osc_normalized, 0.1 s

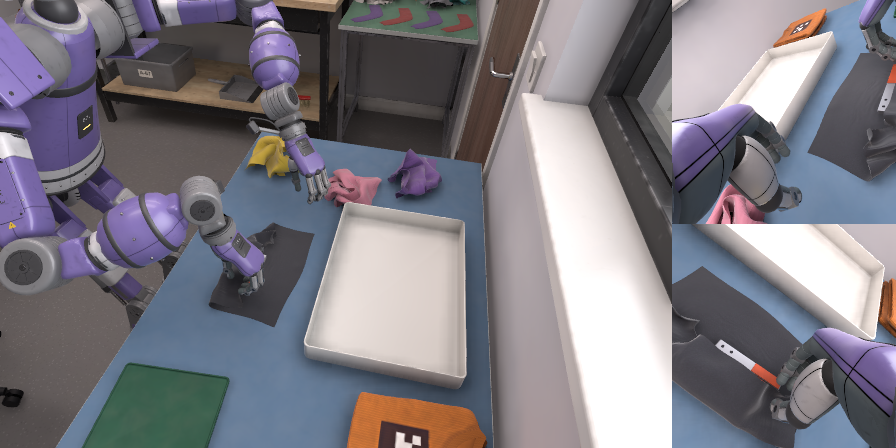R 474 -198 48, -34 -1 -94, 94 3 -34, 19, tips 16 33 123, 21 67 124, 4 68 125, -12 67 121. L 545 62 88, 0 0 -100, -82 57 0, 39, tips 14 -20 124, 21 -74 125, 4 -74 125, -13 -75 122. Base. Camera 790 -712 762, -15 71 -69, 97 24 3

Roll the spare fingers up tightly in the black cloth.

[0.007, 0.004, 0.003, 0.000, -0.056, -0.006, 0.56, 0.006, 0.030, -0.002, 0.000, -0.018, 0.001, 0.000, -0.013, -0.003, 0.000, 0.000, 0.000, 0.000, 0.000, 0.000, 0.000, 0.000, 0.000, 0.18, 0.000, 0.000, 0.000, 0.000, 0.000, 0.000, 0.000, 0.000, 0.000, 0.000, 0.000, 0.000, 0.000, 0.000, 0.000]
